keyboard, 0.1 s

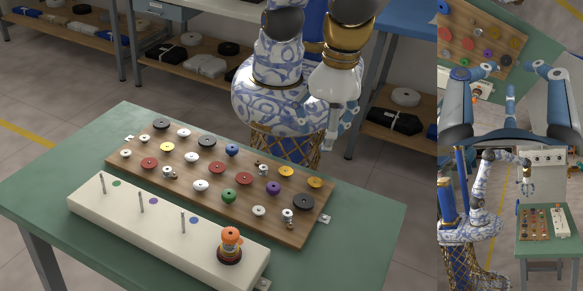R 205 448 614, -1 100 1, 82 1 -58, 52, tips 0 -34 147, 30 17 146, -29 17 146. Base. Camera 1498, 1 62 79, 100 -2 0

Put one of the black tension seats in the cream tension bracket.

> a4 f21 s9 e1
